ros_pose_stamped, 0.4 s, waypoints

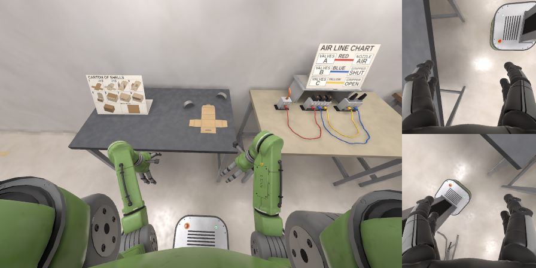R 358 -158 198, 6 20 -98, 66 -75 -11, 126, tips 18 -74 147, 18 74 147, -18 74 147, -18 -74 147. L 371 262 138, 16 -18 -97, -99 2 -17, 126, tips 18 74 147, 18 -74 147, -18 -74 147, -18 74 147. Base. Head 2 54. Camera 102 1 827, 59 2 -81, 4 -100 0
right_pose: {position: {x: 0.3581, y: -0.1575, z: 0.1984}, orientation: {x: -0.932, y: -0.346, z: -0.063, w: 0.085}}
right_gripper: {position: 0.1261}
right_thumb: {thumb_x: 0.0184, thumb_y: -0.0738, thumb_z: 0.1467}
right_index: {index_x: 0.0184, index_y: 0.0736, index_z: 0.1467}
right_middle: {middle_x: -0.0184, middle_y: 0.0736, middle_z: 0.1467}
right_ring: {ring_x: -0.0184, ring_y: -0.0736, ring_z: 0.1467}
left_pose: {position: {x: 0.3706, y: 0.2616, z: 0.1377}, orientation: {x: 0.690, y: -0.713, z: 0.122, w: 0.003}}
left_gripper: {position: 0.1261}
left_thumb: {thumb_x: 0.0184, thumb_y: 0.0740, thumb_z: 0.1466}
left_index: {index_x: 0.0184, index_y: -0.0741, index_z: 0.1465}
left_middle: {middle_x: -0.0184, middle_y: -0.0741, middle_z: 0.1465}
left_ring: {ring_x: -0.0184, ring_y: 0.0741, ring_z: 0.1465}
base: {forward: 0.0000, left: 0.0000, turn_left: 0.000}
head: {pan: 0.037, tilt: 0.944}

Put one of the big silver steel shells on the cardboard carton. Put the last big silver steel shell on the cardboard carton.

right_pose: {position: {x: 0.3585, y: -0.1569, z: 0.1983}, orientation: {x: -0.932, y: -0.346, z: -0.063, w: 0.085}}
left_pose: {position: {x: 0.3713, y: 0.2619, z: 0.1375}, orientation: {x: 0.690, y: -0.713, z: 0.121, w: 0.004}}
base: {forward: 0.0914, left: 0.0260, turn_left: 0.003}
